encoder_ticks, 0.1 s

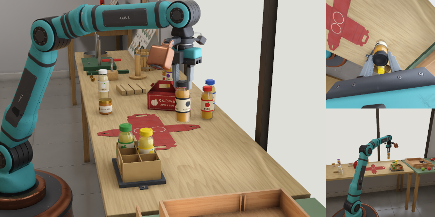R joints 24 22 61 0 96 93, 804 -322 252, 0 0 -100, 89 -45 0, 38. Base. Camera 899 -1810 656, -10 95 -31, 99 11 0
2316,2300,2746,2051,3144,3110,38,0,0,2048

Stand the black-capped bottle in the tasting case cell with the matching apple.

2360,2308,2702,2051,3179,3066,28,0,0,2048
